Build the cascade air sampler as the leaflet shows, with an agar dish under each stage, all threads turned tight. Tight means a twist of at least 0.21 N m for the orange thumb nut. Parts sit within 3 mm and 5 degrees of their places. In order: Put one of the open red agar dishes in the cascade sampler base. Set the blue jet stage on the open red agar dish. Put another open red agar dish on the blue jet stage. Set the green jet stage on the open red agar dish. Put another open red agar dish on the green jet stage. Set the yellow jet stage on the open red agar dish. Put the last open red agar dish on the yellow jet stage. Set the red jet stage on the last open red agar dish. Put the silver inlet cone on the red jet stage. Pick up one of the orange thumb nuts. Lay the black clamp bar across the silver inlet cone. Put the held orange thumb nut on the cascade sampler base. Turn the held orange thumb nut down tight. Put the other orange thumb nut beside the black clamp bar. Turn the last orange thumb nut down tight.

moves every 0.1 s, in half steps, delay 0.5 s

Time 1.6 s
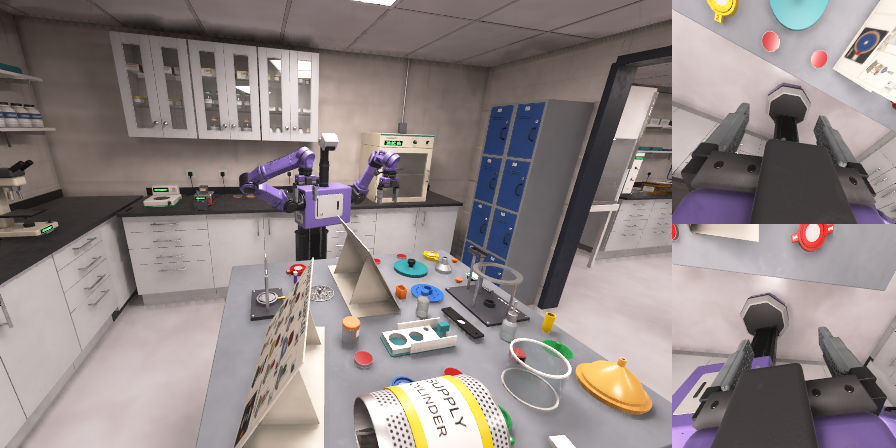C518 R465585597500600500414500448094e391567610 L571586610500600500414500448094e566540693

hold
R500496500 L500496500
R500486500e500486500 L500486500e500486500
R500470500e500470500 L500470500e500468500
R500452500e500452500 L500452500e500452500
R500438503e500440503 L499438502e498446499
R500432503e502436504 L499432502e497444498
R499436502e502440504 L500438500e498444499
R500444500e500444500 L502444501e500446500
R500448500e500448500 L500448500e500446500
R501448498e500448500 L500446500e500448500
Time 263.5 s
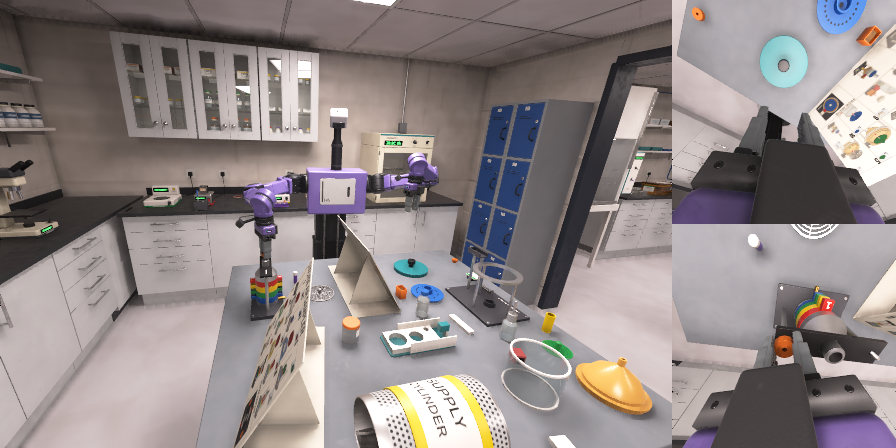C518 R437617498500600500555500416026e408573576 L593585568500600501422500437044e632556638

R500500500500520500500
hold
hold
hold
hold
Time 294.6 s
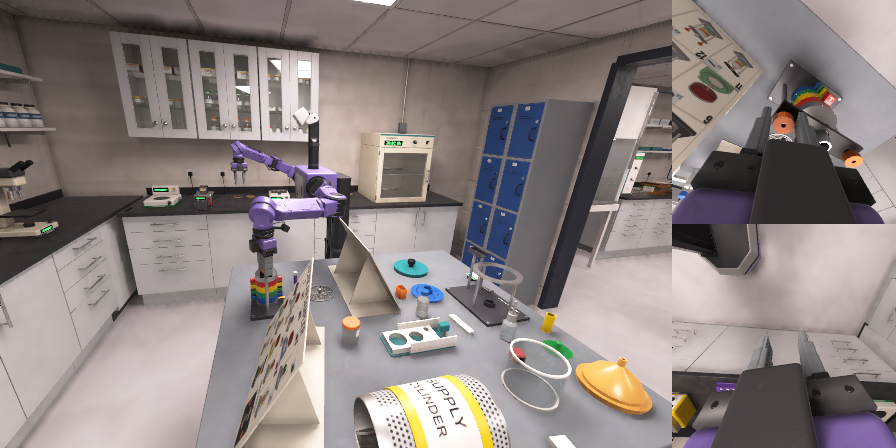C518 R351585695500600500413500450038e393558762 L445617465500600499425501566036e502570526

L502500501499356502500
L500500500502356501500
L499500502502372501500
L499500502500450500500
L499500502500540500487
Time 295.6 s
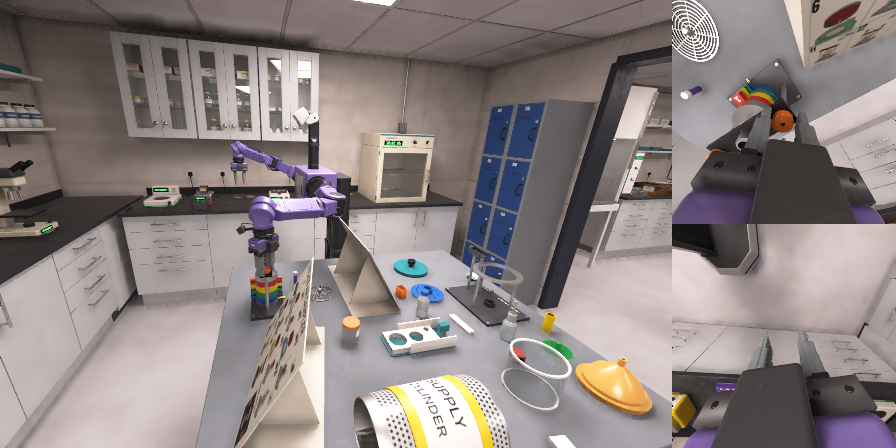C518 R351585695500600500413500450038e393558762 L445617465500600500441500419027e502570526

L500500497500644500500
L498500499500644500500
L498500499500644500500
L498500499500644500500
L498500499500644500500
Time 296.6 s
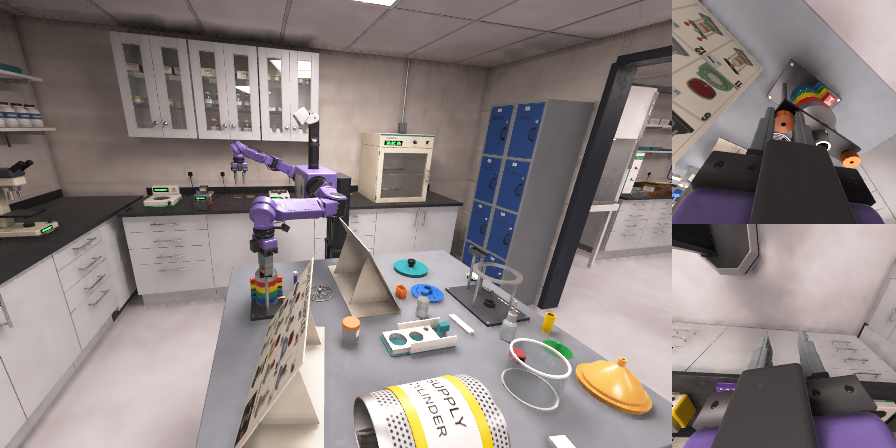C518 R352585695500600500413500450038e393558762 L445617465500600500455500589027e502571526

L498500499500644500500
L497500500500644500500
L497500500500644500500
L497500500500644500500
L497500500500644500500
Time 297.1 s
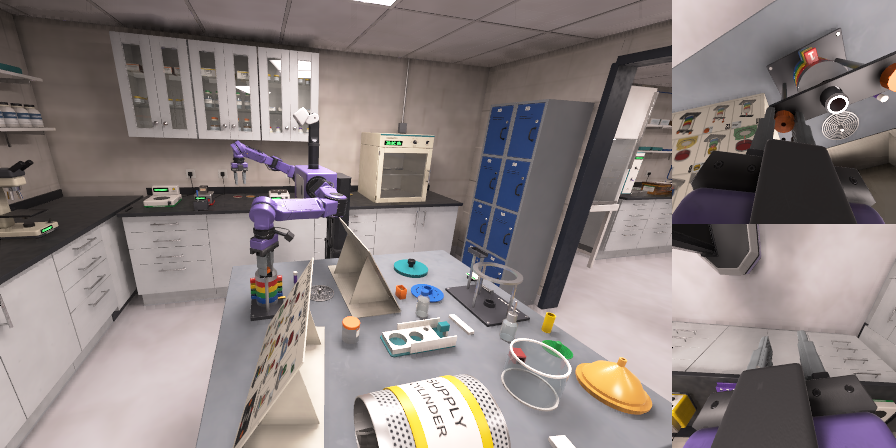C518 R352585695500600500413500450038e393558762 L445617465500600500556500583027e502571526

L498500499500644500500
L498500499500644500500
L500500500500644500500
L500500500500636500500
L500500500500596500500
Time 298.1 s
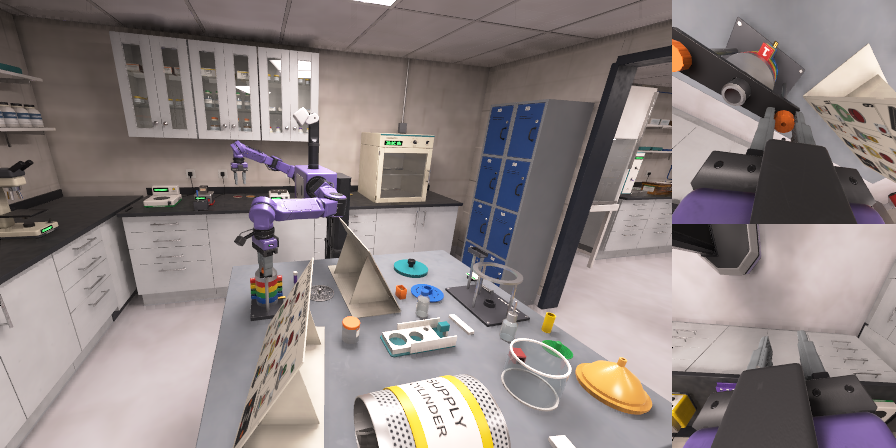C518 R351585695500600500413500450038e393558762 L445617465500600500550500413027e502570526

L498500499500454500510
L498500499500406500509
L500500500500368500500
L500500500500358500500
L502500501500358500500
L500500500500358500500
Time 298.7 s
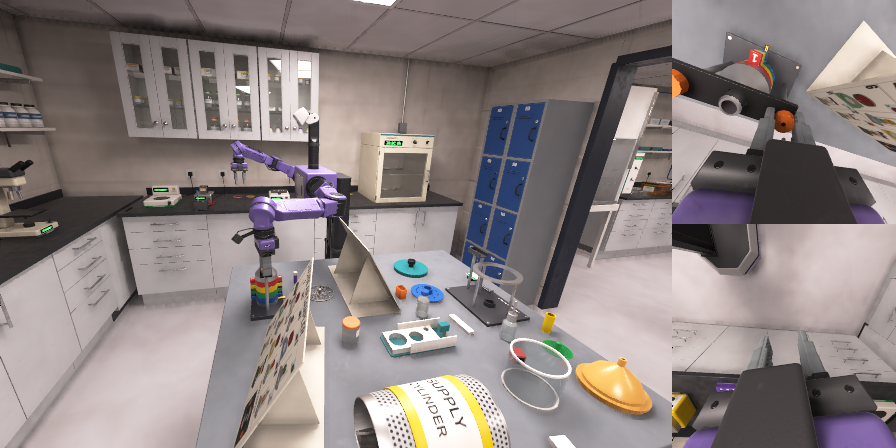C518 R351585695500600500413500450038e393558762 L445617465500600500544500410027e502570526

L500500500500356500500
L500500500500356500500
L500500500500356500500
L502500501500356500500
L502500501500356500500
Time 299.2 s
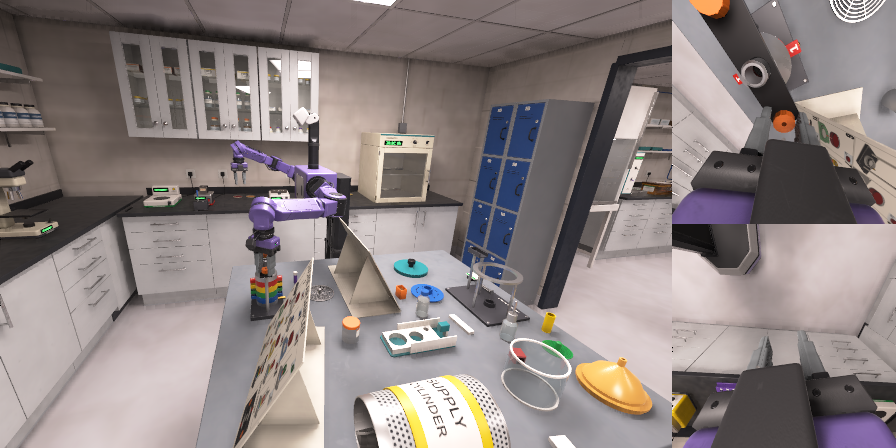C518 R351585695500600500413500450038e393558762 L445617465500600500598500481036e502570526

L500498500500356500500
L500498500500356500500
L500500500500356500500
L500500500500356500500
L500500500500356500500
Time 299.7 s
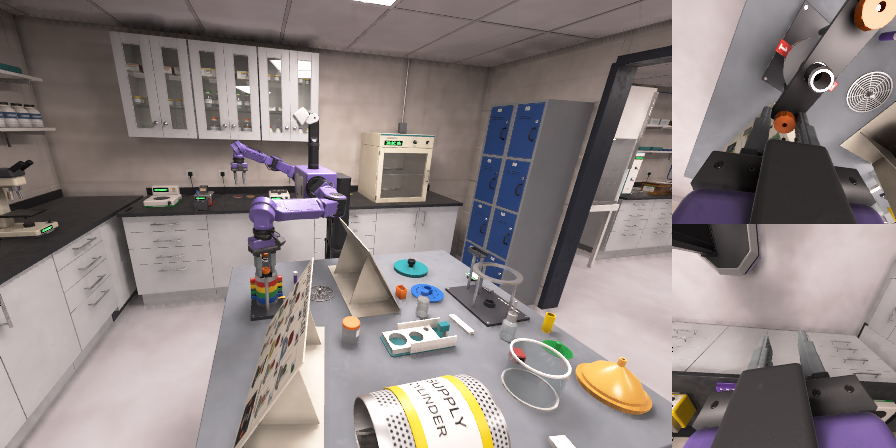C518 R351585695500600500413500450038e393558762 L445617465500600500565501576036e502571526

L500500500502356501500
L500500500502358501500
L500500500500358500500
L500498500500358500500
L500498503500356500500
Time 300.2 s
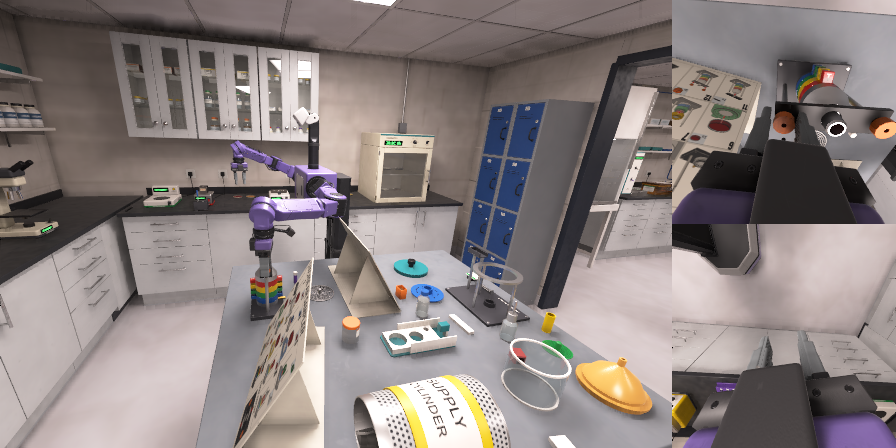C518 R351585695500600500413500450038e393558762 L445617465500600499467501594036e502571526

L500500503500356500500
L502500501500356500500
L500500500500356500500
L500500500499356502500
L500500500499372502500
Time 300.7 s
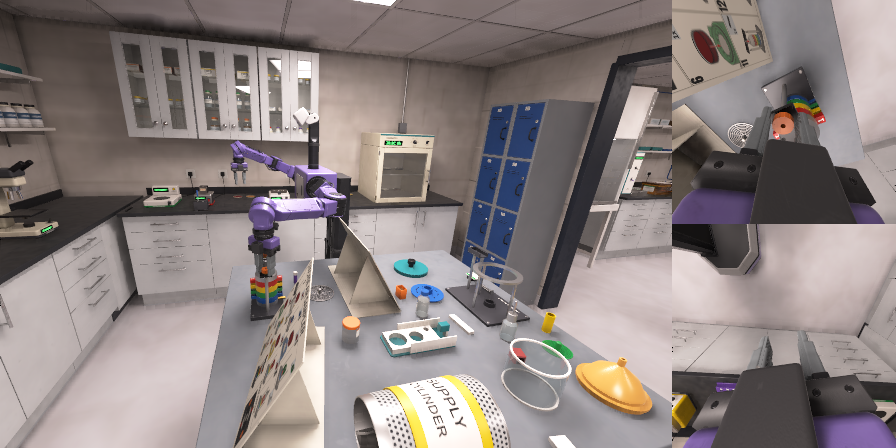C518 R351585695500600500413500450038e393558762 L445617465500600500402500519036e502570526

L500500500499450502500
L500500500500538500487
L500500500500608500500
L500500500500636500500
L500500497500644500500
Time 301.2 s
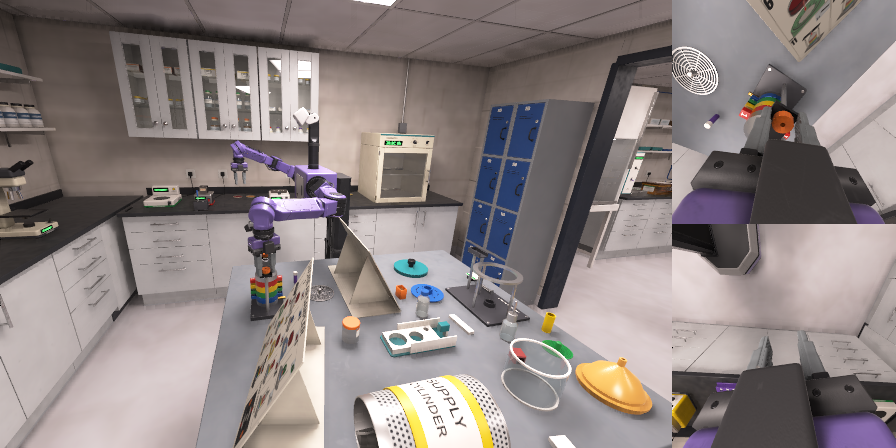C518 R351585695500600500413500450038e393558762 L445617465500600500434500425036e502571526

L500500497500644500500
L500500497500644500495
L500500497500644500500
L500500497498646499500
L498500499498646499500
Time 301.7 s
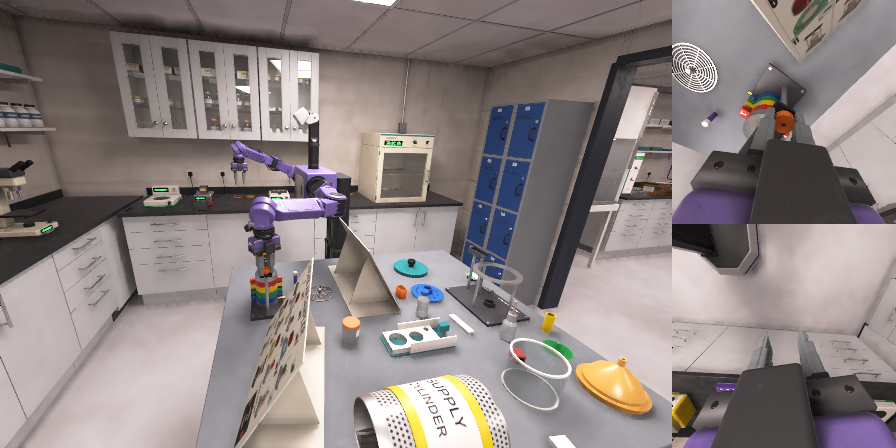C518 R351585695500600500413500450038e393558762 L445617465500600500411500455027e502571526

L498500499498646499500
L498500499500644500500
L498500499500644500500
L498500499500644500500
L498500499500644500500
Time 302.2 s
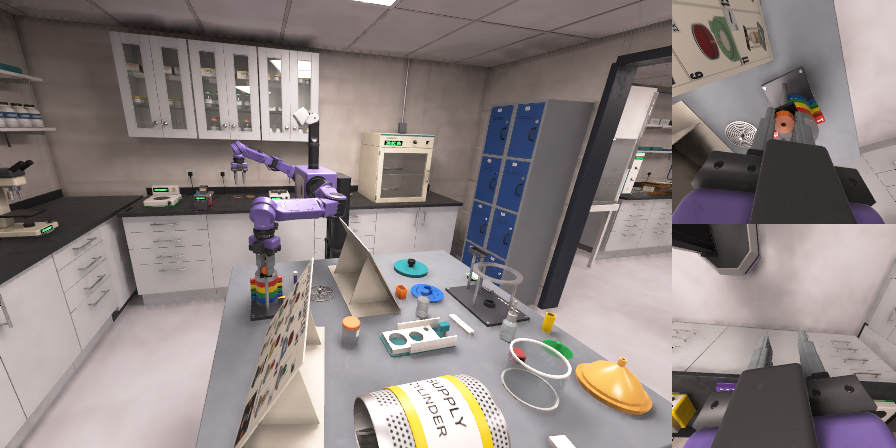C518 R352585695500600500413500450038e393558762 L445617465500600500416500555027e502571526

L498500499500644500500
L498500499500644500500
L498500499500644500500
L498500499500644500500
L498500499500644500500
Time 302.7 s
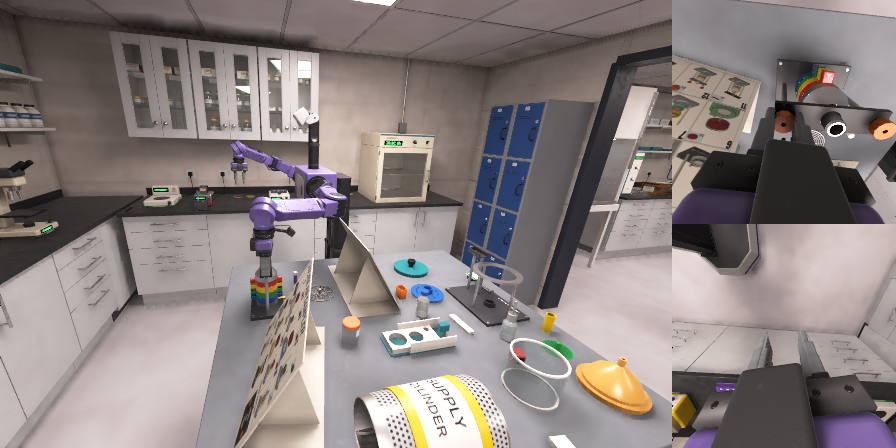C518 R352585695500600500413500450038e393558762 L445617465500600500506500600027e502571526

L498500499500644500500
L498500499500644500500
L498500499500644500500
L498500499500644500500
L498500499500644500500
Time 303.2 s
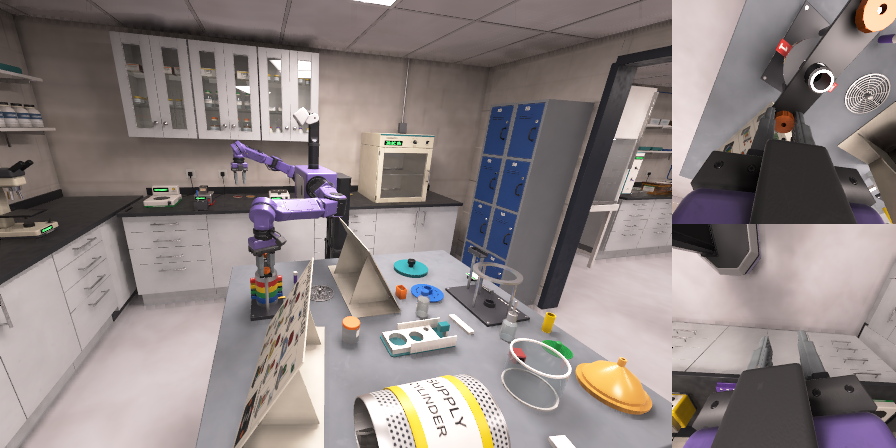C518 R352585695500600500413500450038e393558762 L445617465500600500590500544026e502570526

L498500499500636500500
L498500499500596500500
L498500499500552500500
hold
hold
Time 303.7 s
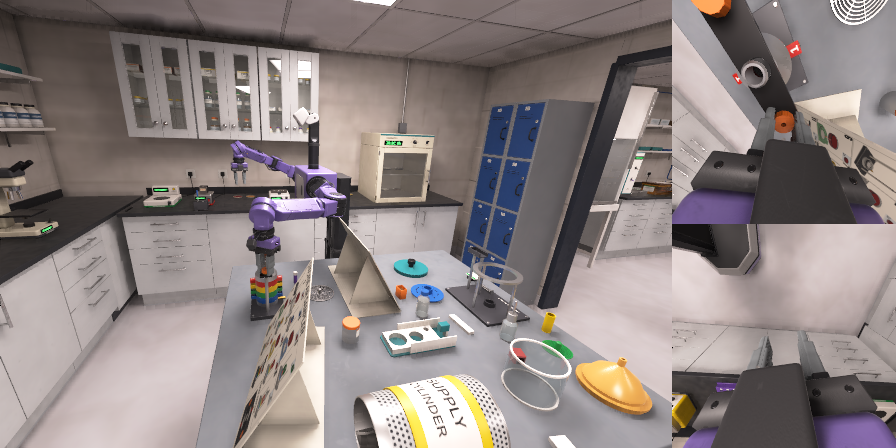C518 R352585695500600500413500450038e393558762 L445617465500600500583500445026e502570526

hold
hold
L500500500500452500510
L500500500499406502500
L500500500499368502500
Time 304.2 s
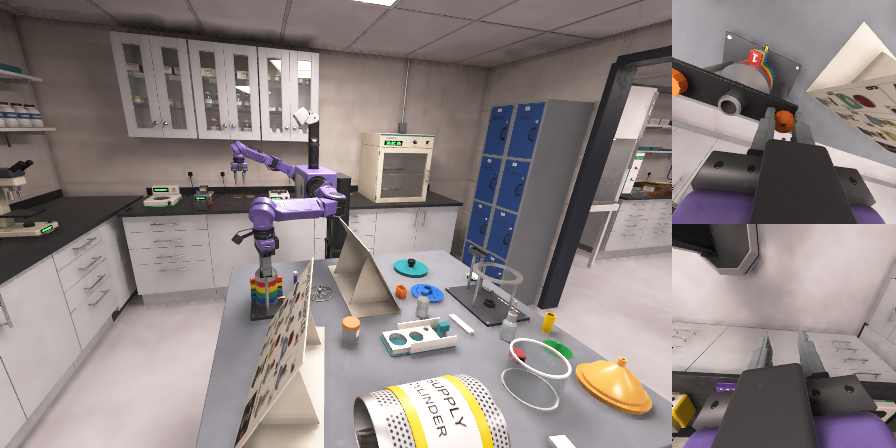C518 R352585695500600500413500450038e393558762 L445617465500600500543500410026e502570526

L500500500500358500500
L500500500500356500500
L500500500500356500500
L500500500500356500500
L500500500500356500500
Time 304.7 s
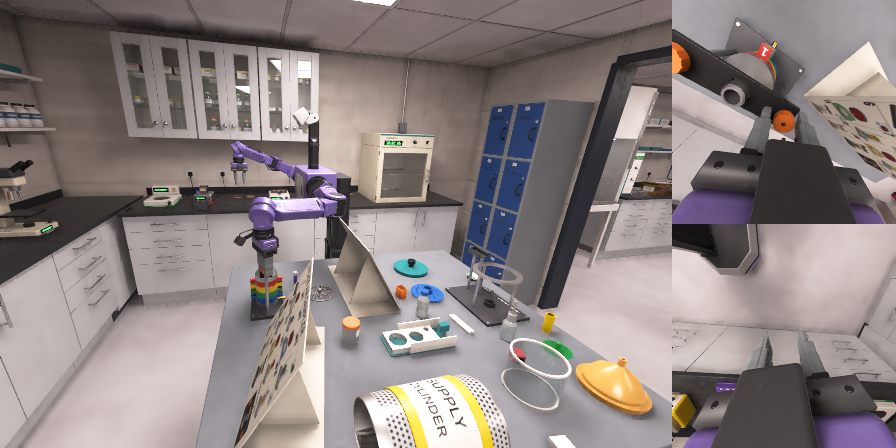C518 R351585695500600500413500450038e393558762 L445617465500600500576500435036e502571526

L500500500500358500500
L500500500500358500500
L500500500500356500500
L502498501500356500500
L502498501500356500500
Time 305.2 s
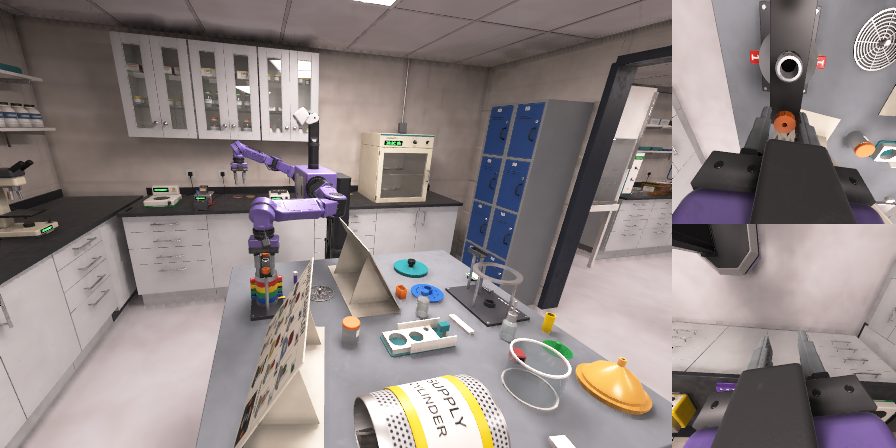C518 R351585695500600500413500450038e393558762 L445617465500600500594500533036e502571526

L500500500500356500500
L500500500500356500500
L500500500500356500500
L500500500500356500500
L500500500500356500500
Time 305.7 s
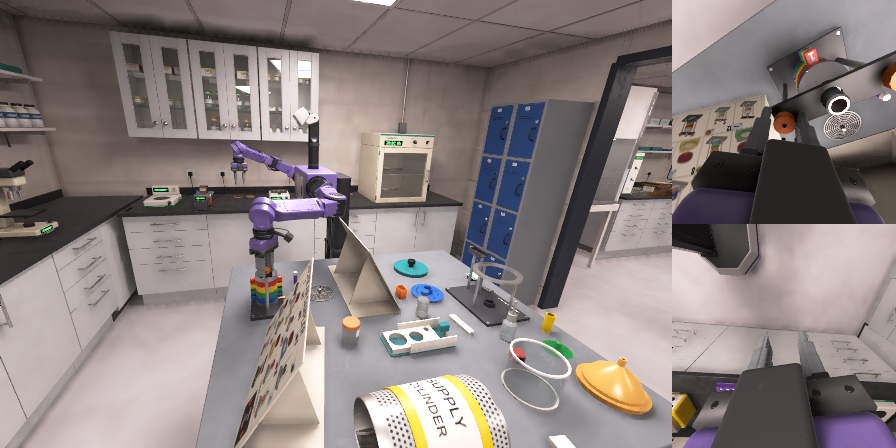C518 R351585695500600500413500450038e393558762 L445617465500600500519500598036e502571526

L500500500499356502500
L500500500499358502500
L500500503499358502500
L500498500502356501500
L500498500502356501500
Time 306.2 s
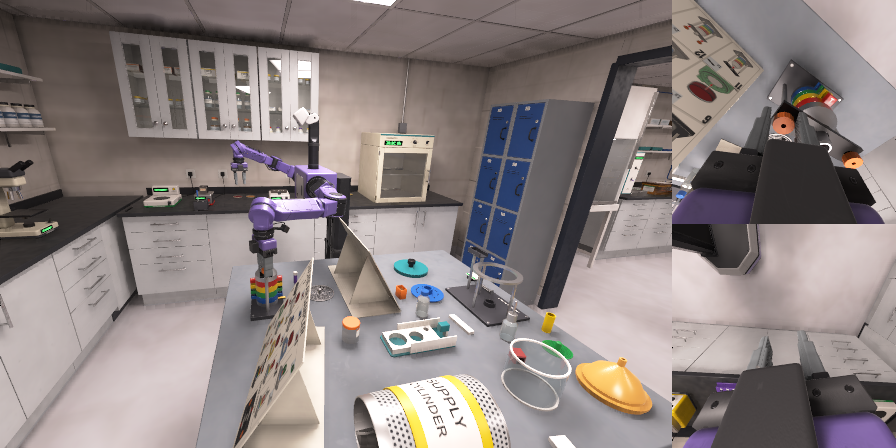C518 R351585695500600500413500450038e393558762 L445617465501600500424501565036e502570526

L500498500500356500500
L499500502500356500500
L500500503500372500500
L502500501500450500500
L500500500500540500487
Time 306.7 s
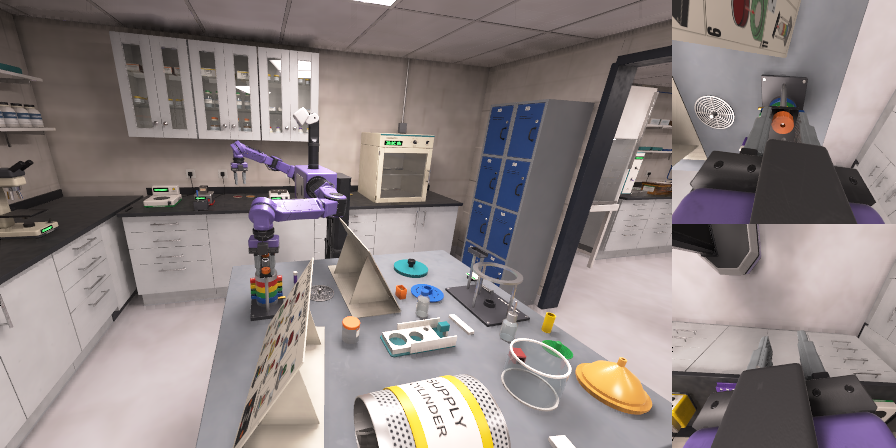C518 R351585695500600500413500450038e393558762 L445617465500600500406500467036e502570526

L500500500500608500500
L498500499500636500500
L498500499500642500500
L498500499500644500495
L498500499500644500500
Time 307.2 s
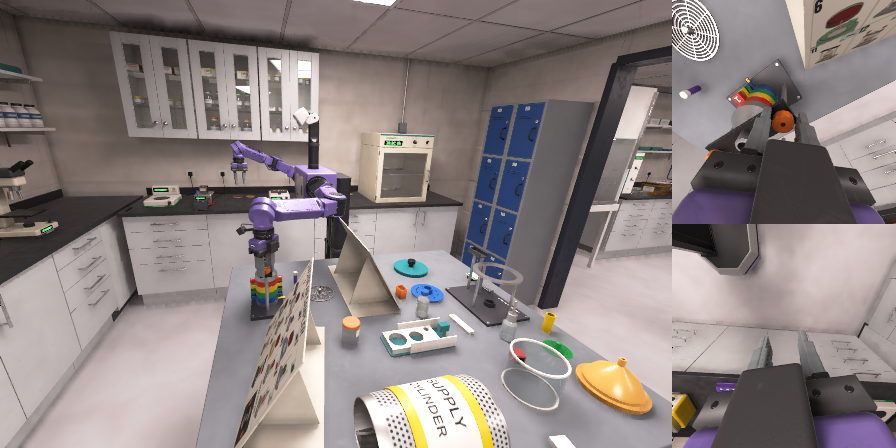C518 R351585695500600500413500450038e393558762 L445617465500600500442500419027e502570526

L498500499500644500500
L498500499500644500500
L498500499500644500500
L498500499500644500500
L498500499500644500500
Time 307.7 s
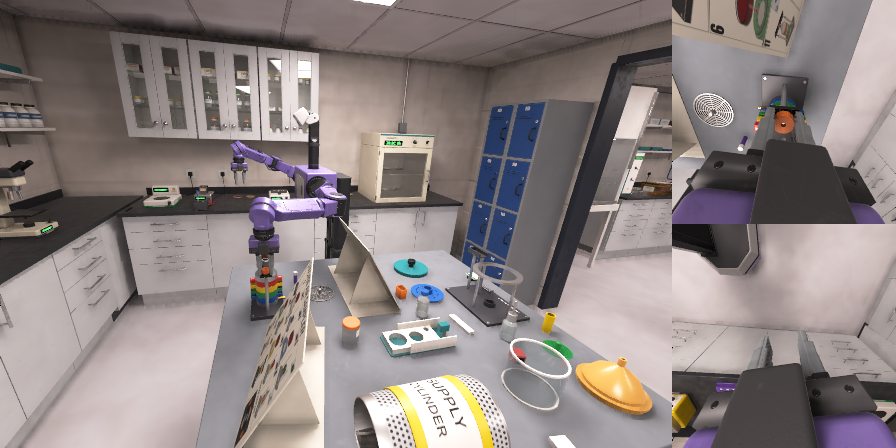C518 R352585695500600500413500450038e393558762 L445617465500600500400500506027e502571526

L498500499500644500500
L498500499500644500500
L498500499500644500500
L498500499501644498500
L498500499501644498500
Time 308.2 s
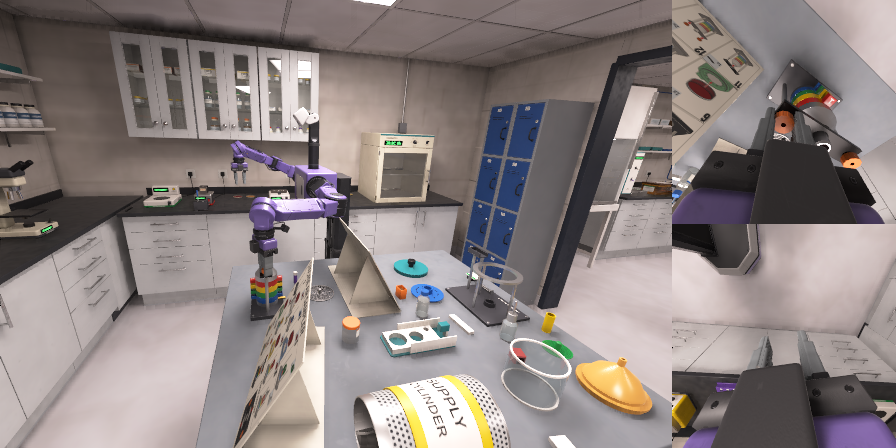C518 R352585695500600500413500450038e393558762 L445617465500600500455500589027e502571526

L498500499500642500500
L498500499500642500500
L498500499500644500500
L498500499500644500500
L498500499500644500500
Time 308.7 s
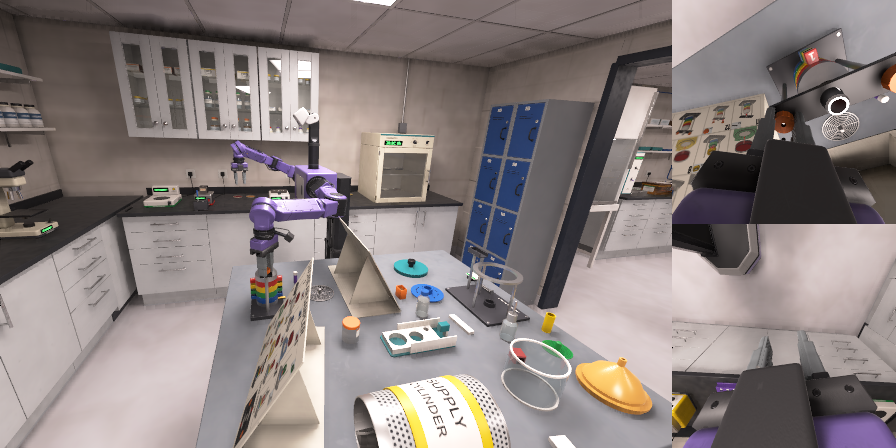C518 R352585695500600500413500450038e393558762 L445617465500600500555500583027e502571526

L498502499500644500500
L498502499500644500500
L498502499500644500500
L498502499500636500500
L498502499500598500500
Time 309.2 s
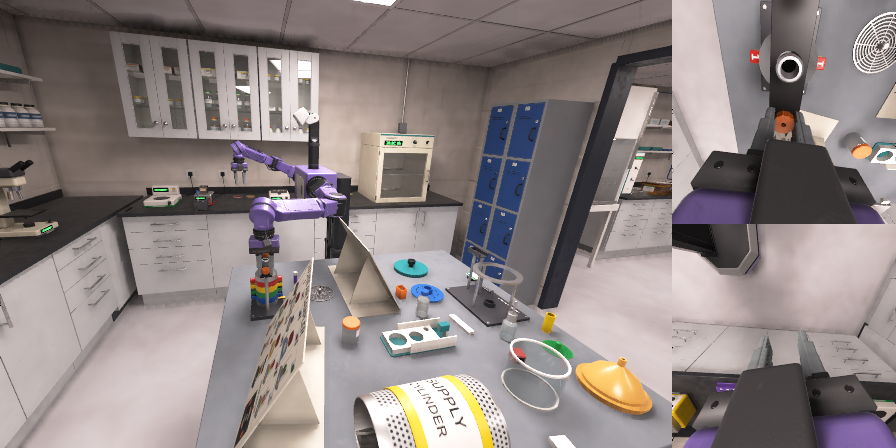C518 R352585695500600500413500450038e393558762 L445617465500600500600500494027e502571526

hold
hold
hold
hold
L498500499500454500510
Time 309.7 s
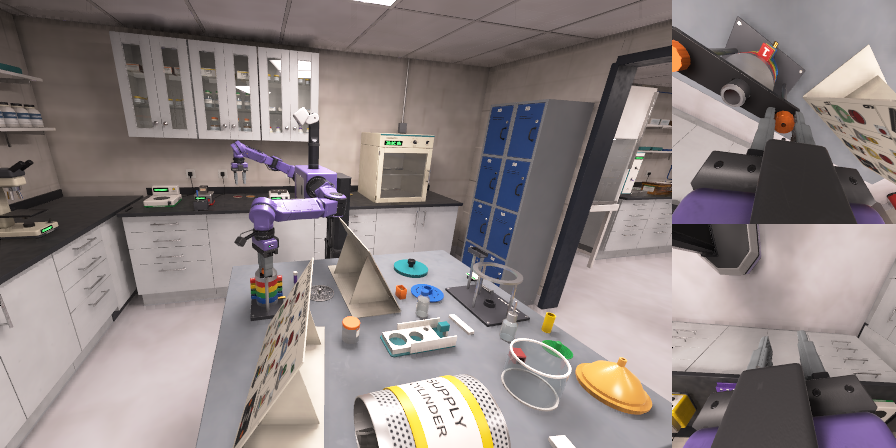C518 R352585695500600500413500450038e393558762 L445617465500600500551500414027e502570526

L498500499500406500500
L498500499500368500500
L500500500500358500500
L502500501499358502500
L502500501500356500500
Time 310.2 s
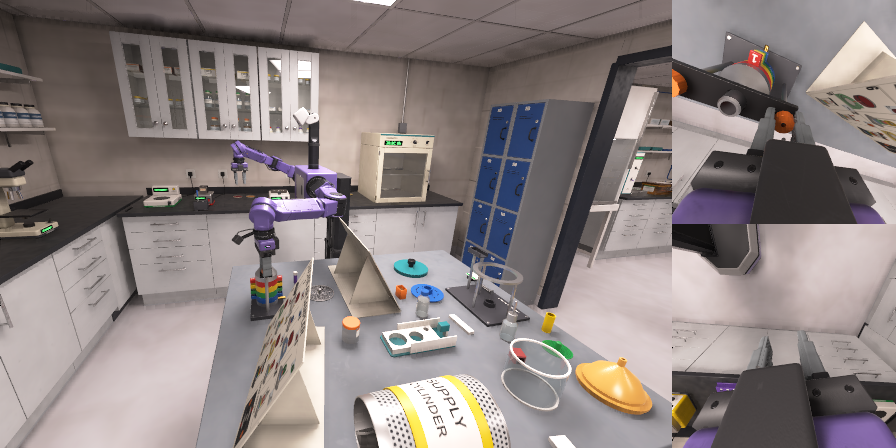C518 R352585695500600500413500450038e393558762 L445618465500600500548500412037e502570526

L500500500500356500500
L500500500500356500500
L500500500500356500500
L500500500500356500500
L500500500500356500500
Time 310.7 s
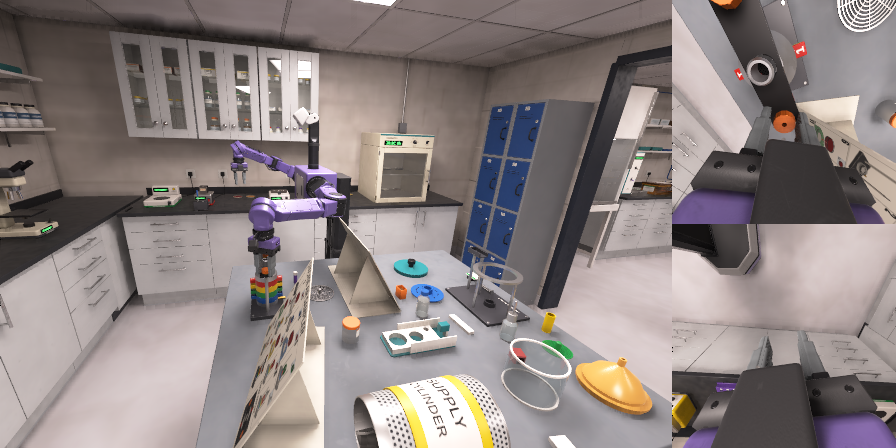C518 R351585695500600500413500450038e393558762 L445618465500600500600500492037e502571526

L500500500500356500500
L499500502500358500500
L500500500500356500500
L500500500500356500500
L500500500500356500500
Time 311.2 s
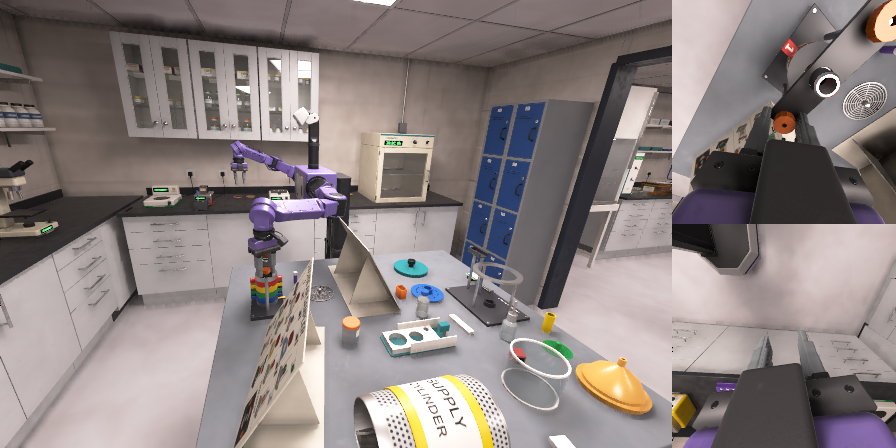C518 R352585695500600500413500450038e393558762 L445618465500600500557500582037e502571526

L500500500500356500500
L500500500500356500500
L500500500500356500500
L500500500500356500500
L500500500499358502500
